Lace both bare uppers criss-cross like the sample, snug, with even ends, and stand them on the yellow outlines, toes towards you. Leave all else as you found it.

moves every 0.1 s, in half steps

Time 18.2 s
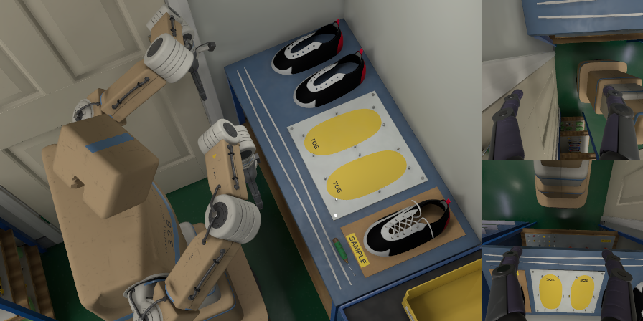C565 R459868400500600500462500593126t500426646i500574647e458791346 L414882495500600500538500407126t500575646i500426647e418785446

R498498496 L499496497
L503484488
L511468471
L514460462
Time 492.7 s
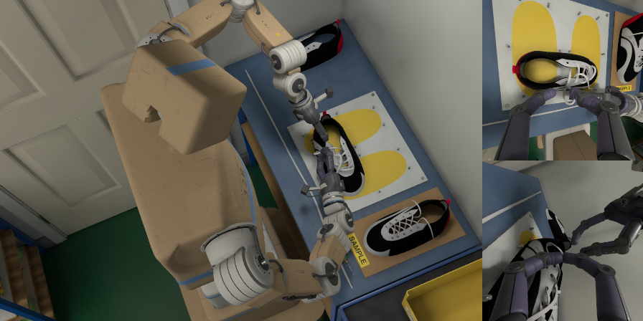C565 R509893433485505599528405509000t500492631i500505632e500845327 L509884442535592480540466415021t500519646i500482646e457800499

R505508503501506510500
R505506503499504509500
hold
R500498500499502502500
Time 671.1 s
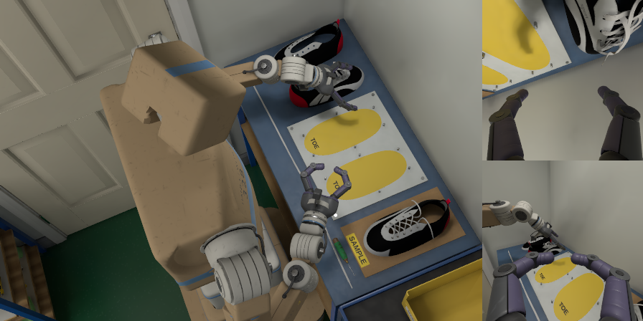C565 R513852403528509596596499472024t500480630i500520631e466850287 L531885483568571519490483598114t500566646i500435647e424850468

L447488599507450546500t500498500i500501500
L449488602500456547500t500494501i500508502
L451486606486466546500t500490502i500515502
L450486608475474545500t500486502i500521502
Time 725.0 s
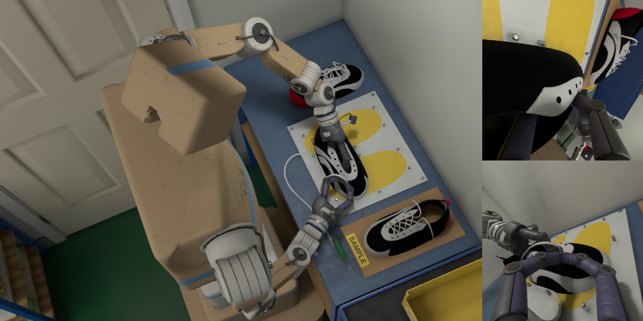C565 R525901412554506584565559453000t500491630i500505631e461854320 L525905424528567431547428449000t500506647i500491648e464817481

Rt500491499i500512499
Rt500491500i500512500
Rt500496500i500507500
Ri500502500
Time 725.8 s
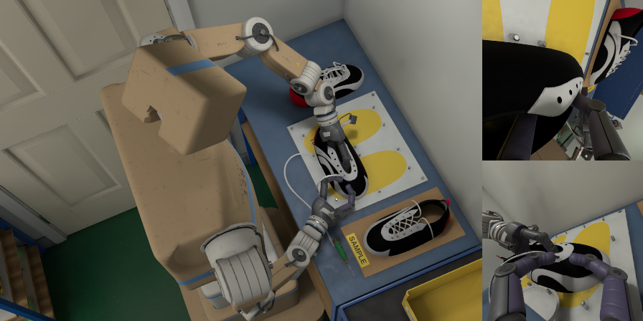C565 R525900411554506584565559453019t500482630i500517630e461855320 L525905424528567431547428449000t500505647i500491648e464817481

R482492472497498498500
R479490466485492493500t500492500i500508500
R476488459468482487500
R482494463456476480500
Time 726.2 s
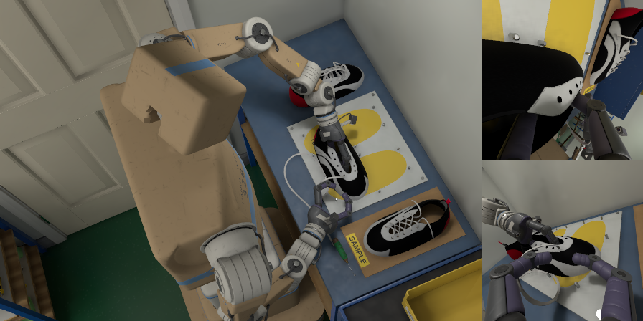C565 R520899404548517586573547450031t500475630i500523630e456854310 L525905424528567431547428449000t500505647i500491648e464817481

R498508476451472477500t500498500
R519524495453472478500
R535534512453474481500
R540532520461478483500
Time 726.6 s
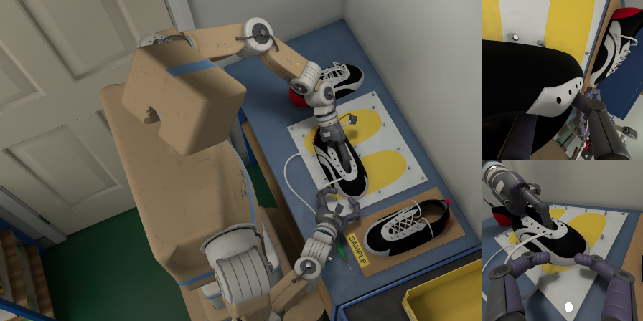C565 R525905404536540584587519454034t500474630i500525630e464854304 L525906424528567431547428449000t500505647i500491648e464817481

R537520520474486489500
R528502519487492494500
R524486519496498500500
R519480519
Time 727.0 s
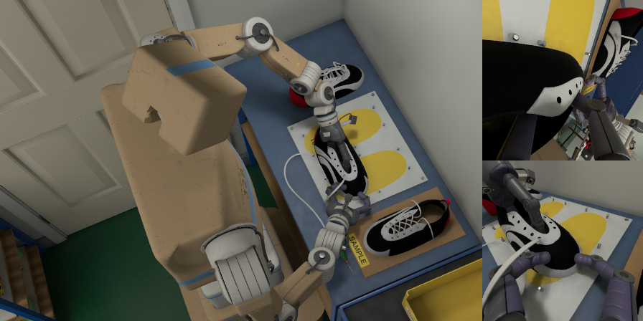C565 R530906407533546582590512457034t500474630i500525631e473854309 L525905424528567431547428449000t500505647i500491648e464817481

R516484519
R516488519
R512494515
R506494509
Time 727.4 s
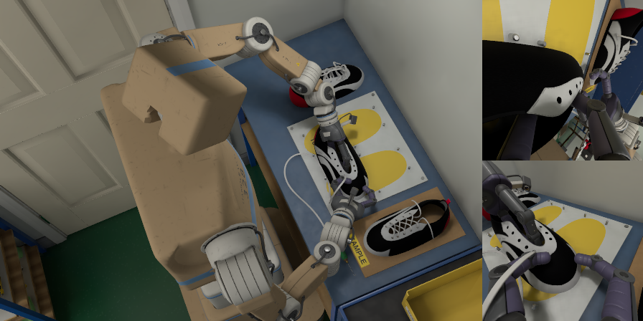C565 R534904411533546582589513457034t500474630i500525630e476854312 L525905424528567431547428449000t500505647i500491648e464817481

R501496503
hold
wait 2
R498500499
hold
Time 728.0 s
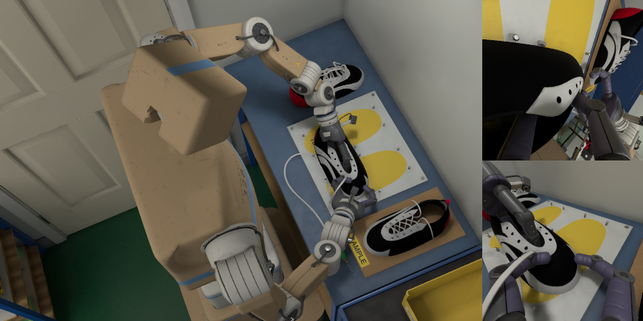C565 R534904412533546582589513457034t500474630i500525630e476854313 L525905424528567431547428449000t500505647i500491648e464817481

R498502499
hold
hold
Rt500500501 L496494502507502500500
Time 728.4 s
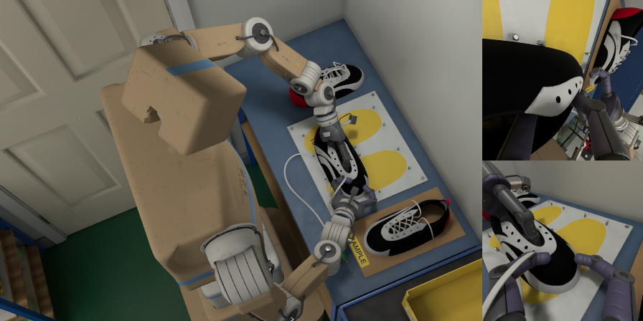C565 R534904411533546582589513457034t500474629i500525631e476854313 L525905424528567431547428449000t500505647i500491648e464817481

L495490509513506498500
L494486513514508497500
L497482512509510496500
L499476509499514490500
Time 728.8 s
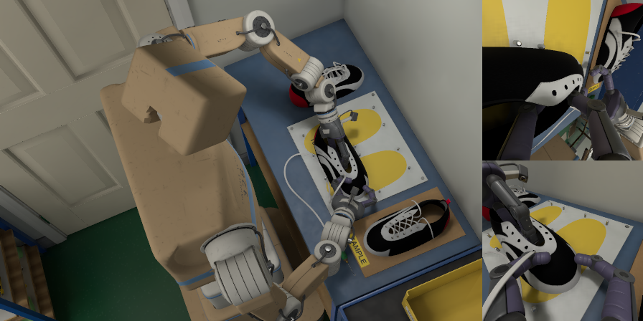C565 R534904411533546583589513457034t500474630i500525630e477854313 L524903427526572435542431440000t500505647i500491648e465813483

L500472507491518485500
L501470503489516487500
R500498500 L505468496496510491500
Rt500500501 L507466485507504497500
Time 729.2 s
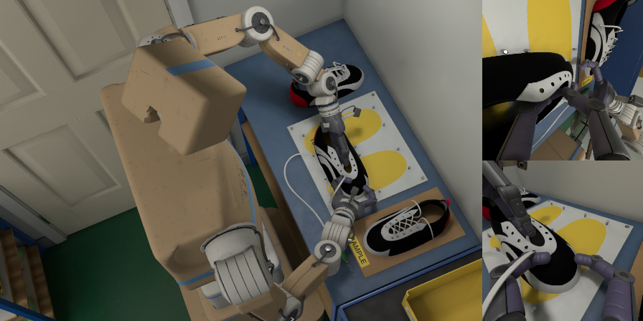C565 R534904411533546582589513457034t500475630i500525631e477854313 L525898427525566429531425441000t500505647i500491648e465811485

L506466478515500502500
R498500499 L507464474517500499500
L509464470512506491500
L512466470500516474500
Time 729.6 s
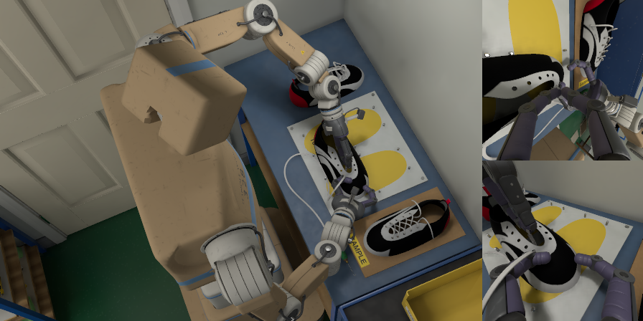C565 R534904411533546582589513457034t500474630i500525631e477854313 L527891422525572436528431433000t500505647i500491648e468803485

L514468469488526462500
L514470469484526457500
R498498499 L516468463482524456500
L516468458483520459500
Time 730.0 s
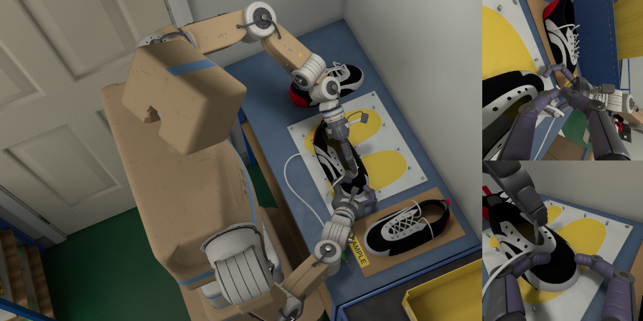C565 R534905412533546582589513457034t500475630i500525631e477854313 L531884414532555423492421440000t500505647i500491648e467807485

L520466456483518459500
R498500499 L521464454483518455500
L520462451483516452500
Rt500499500 L521454450487512464500
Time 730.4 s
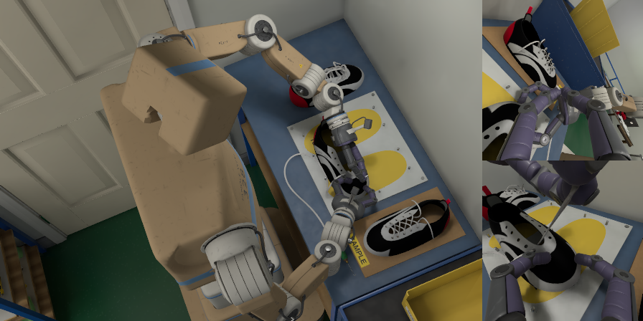C565 R534905411533546582589513457033t500475630i500525630e477854313 L535877404536534413460422452000t500505647i500491648e467814480

L522442448492506479500
L524424445496502491500
L525410440
L526396438
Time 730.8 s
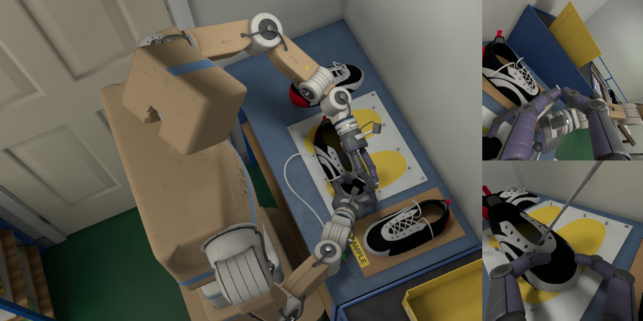C565 R534905411533546582589513457033t500475629i500525631e477854313 L541861393536530412455423455000t500505647i500491648e471809477

L524388437
Rt500498501 L522386441
L518396448
L515408453
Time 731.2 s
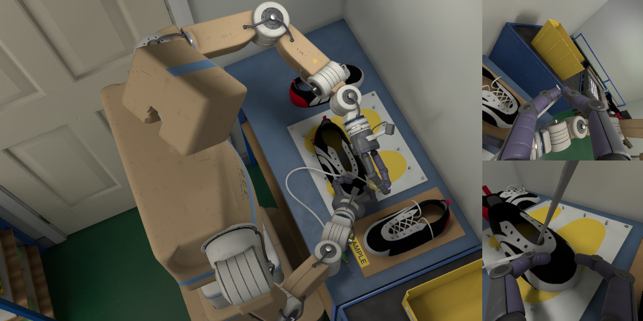C565 R534905411533546582589513457034t500475629i500525631e477854313 L545839381536530412455423455000t500505647i500491648e476796475

Rt500498502 L513422463
L507446476
R497500501 L503468488
L499486495
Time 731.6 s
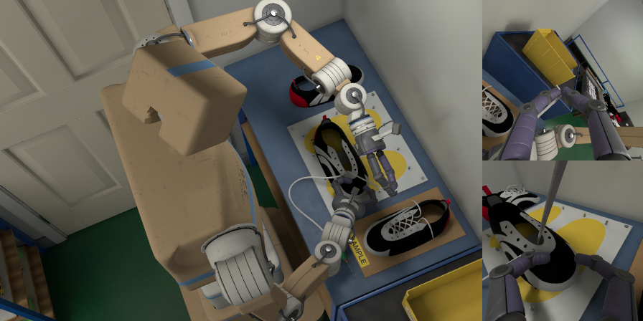C565 R534905411533546582589513457035t500474630i500525630e477854313 L547830376536530412455423455000t500505647i500491648e479790472

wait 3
R497498501t500500501
hold
R497500501 L496500502
hold
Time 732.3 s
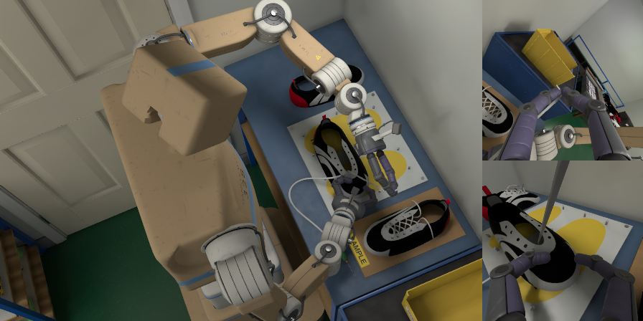C565 R534905411533546582589513457034t500474631i500525631e477854313 L547830377536530412455423455000t500505647i500491648e479790472

hold
Rt500500499
hold
R496498500 L498496503
R488494497 L493490519501498498500
R477490495 L488486535501496498500
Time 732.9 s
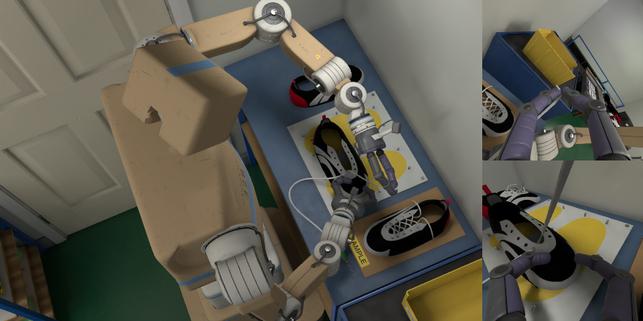C565 R533905411533546582589513457034t500474630i500525631e476854312 L547830378537530412455423455000t500505647i500491648e478789474

R472484499 L487486541
R475480506499498497500 L489488533500498500500
R484478514499496497500 L493492519
R493480519
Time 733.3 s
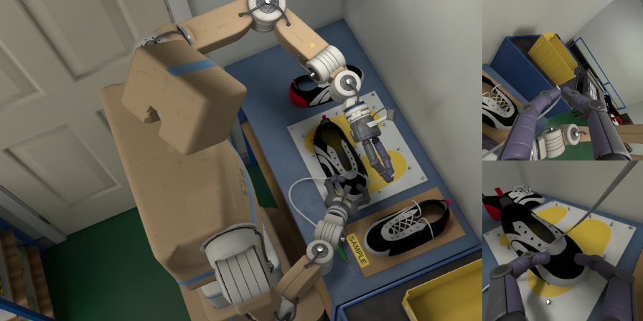C565 R529902412532546582590511458034t500474630i500525631e473854311 L545828385539530413455423454000t500505647i500491648e475787480

R502484520500498500500
R505492519
R504502512
R500510504
